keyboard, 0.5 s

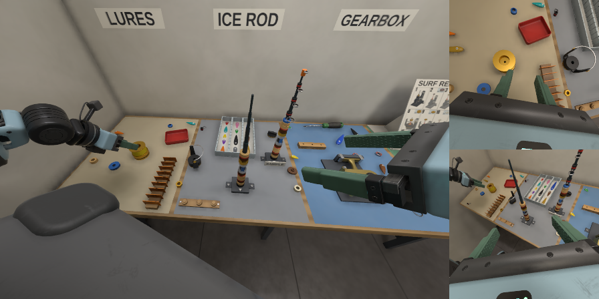R 170 173 153, -44 63 64, 82 0 57, 110. L -342 372 386, 25 81 53, 91 -1 -41, 45. Base. Head 26 46. Camera 505, 0 72 70, 100 0 0

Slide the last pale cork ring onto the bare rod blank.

L> a118 f27 w8 k1 q19
